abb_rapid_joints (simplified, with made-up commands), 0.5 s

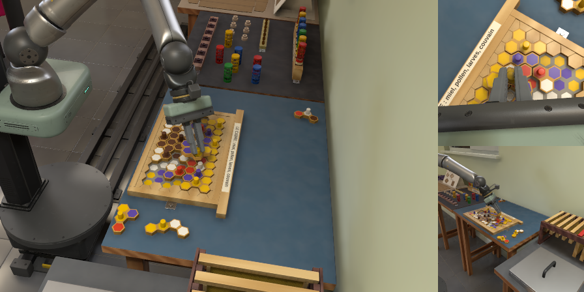R joints -35 49 -72 108 57 31 -7, 579 -230 76, 33 -45 -83, -81 -59 0, 10. Torso joints 348. Base. Camera 700 -995 779, -7 74 -67, 99 14 6
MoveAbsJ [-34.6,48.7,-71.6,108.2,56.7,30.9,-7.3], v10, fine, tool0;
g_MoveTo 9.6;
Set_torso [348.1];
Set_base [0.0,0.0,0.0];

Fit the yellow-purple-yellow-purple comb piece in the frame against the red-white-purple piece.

MoveAbsJ [-29.4,52.8,-75.9,110.4,56.7,33.0,0.1], v200, fine, tool0;
g_MoveTo 0.0;
Set_base [0.1,0.2,0.0];
